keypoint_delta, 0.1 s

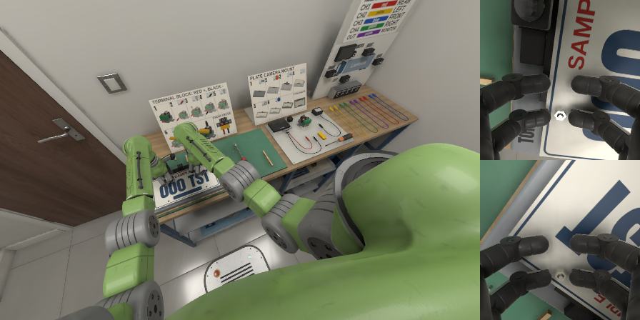R -189 707 431, 8 100 -4, -41 -1 -91, 17, tips 18 -17 130, 18 16 130, -18 16 130, -18 -16 130. L -355 706 378, 8 100 4, 51 0 -86, 17, tips 18 17 130, 18 -16 131, -18 -16 131, -18 16 131. Base. Camera 762, 0 82 57, 100 0 0

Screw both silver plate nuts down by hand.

R500500504483500519521500503t500501501i500500500m500500500r500500500 L498500502501500524482500493t500499501i500500500m500500500r500500500 B500500500
